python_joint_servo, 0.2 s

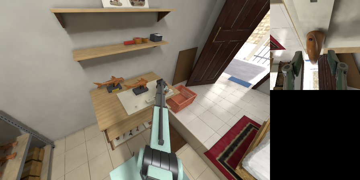R joints 43 83 144 144 -32 -59 58, 594 -643 93, 0 -61 -79, 100 1 0, 53. Torso joints 680. Base. Camera 28 130 877, 65 -36 -67, -48 -88 0
arm.servo_j([0.747, 1.440, 0.144, 0.144, -0.553, -1.025, 1.009])
arm.gripper.move(0.053)
torso.move(0.680)
base.move(0.000, 0.000, 0.000)

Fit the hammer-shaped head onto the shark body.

arm.gripper.move(0.013)
